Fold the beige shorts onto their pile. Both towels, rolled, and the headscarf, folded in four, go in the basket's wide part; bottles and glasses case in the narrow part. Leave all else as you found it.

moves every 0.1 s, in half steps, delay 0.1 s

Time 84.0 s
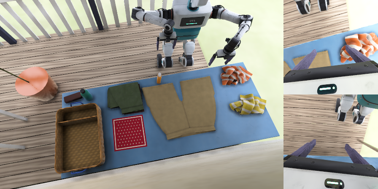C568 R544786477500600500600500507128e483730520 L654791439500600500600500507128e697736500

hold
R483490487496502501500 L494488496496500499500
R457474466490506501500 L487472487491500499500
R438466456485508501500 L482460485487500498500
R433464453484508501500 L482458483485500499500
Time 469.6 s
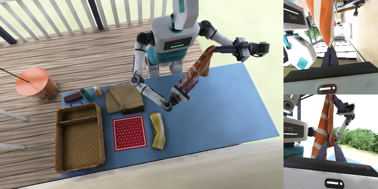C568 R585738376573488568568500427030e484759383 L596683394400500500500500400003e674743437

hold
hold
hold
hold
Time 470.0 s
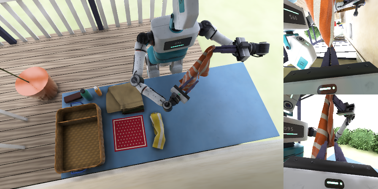C568 R585738376573488568568500427030e484759383 L596683394400500500500500400003e674743437

hold
hold
hold
hold
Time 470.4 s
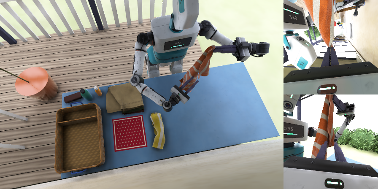C568 R585738376573488568568500427030e484759383 L596683394400500500500500400003e674743437

hold
hold
hold
hold
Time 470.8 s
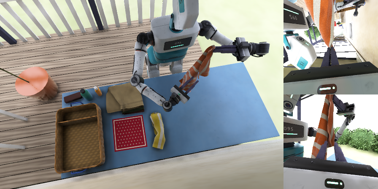C568 R585738376573488568568500427030e484759383 L596683394400500500500500400003e674743437

hold
hold
hold
hold
R509502501
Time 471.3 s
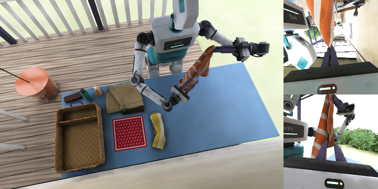C568 R585738376573488568568500427030e484759383 L596683394400500500500500400003e674743437

R516504505e509496497
R521506506e511494496
R520506504
R518502511
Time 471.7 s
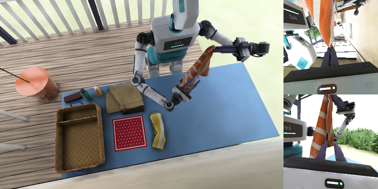C568 R589739377573488568568500427030e487758383 L596683394400500500500500400003e674743437

R519498519
R520496521
R518498521
R518498521
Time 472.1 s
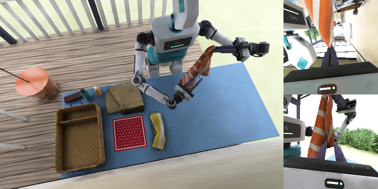C568 R593739381573488568568500427030e487759383 L596683394400500500500500400003e674743437

R518496521
R518496521
R515498520
R509498514
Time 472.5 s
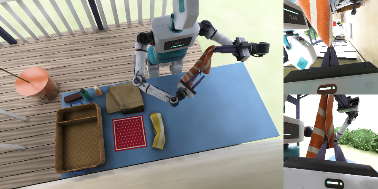C568 R597738386573488568568500427030e488760384 L596683394400500500500500400003e674743437

hold
hold
hold
hold
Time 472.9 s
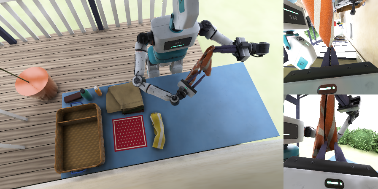C568 R597738387573488568568500427030e488760384 L596683394400500500500500400003e674743437

hold
hold
hold
hold
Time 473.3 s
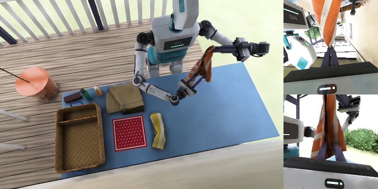C568 R597738387573488568568500427030e488760384 L596683394400500500500500400003e674743437

hold
hold
hold
hold
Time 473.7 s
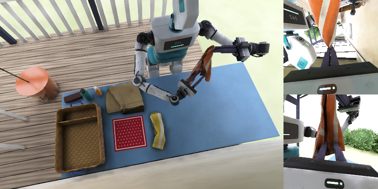C568 R597738387573488568568500427030e488760384 L596683394400500500500500400003e674743437

hold
hold
hold
hold
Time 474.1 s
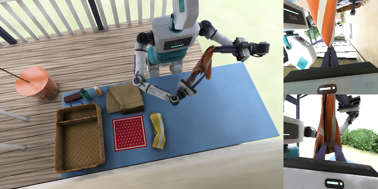C568 R597738387573488568568500427030e488760384 L596683394400500500500500400003e674743437

hold
hold
hold
hold
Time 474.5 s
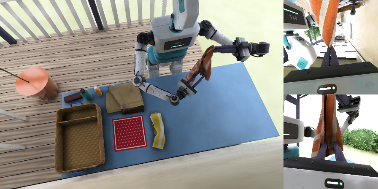C568 R597738387573488568568500427030e488760384 L596683394400500500500500400003e674743437

hold
hold
hold
hold
